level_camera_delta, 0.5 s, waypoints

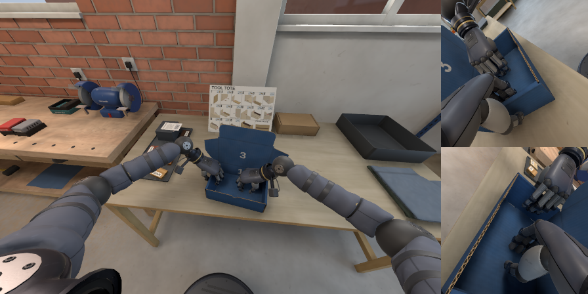R 117 599 356, 0 100 1, -95 0 32, 22, tips 15 29 124, 21 65 125, 4 66 125, -13 66 122, -28 68 109. L -37 582 390, 5 100 -1, -97 5 23, 19, tips 15 -33 123, 21 -66 125, 4 -67 125, -12 -67 121, -28 -64 110. Base. Head 11 43. Camera 617, 0 68 73, 100 0 0

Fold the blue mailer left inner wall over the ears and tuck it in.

R501508499499500499506t500497500i501504501r500501500l501501500 L499501502499500495481t502477492i499519493m501512496r500503499l500503499 B500500500
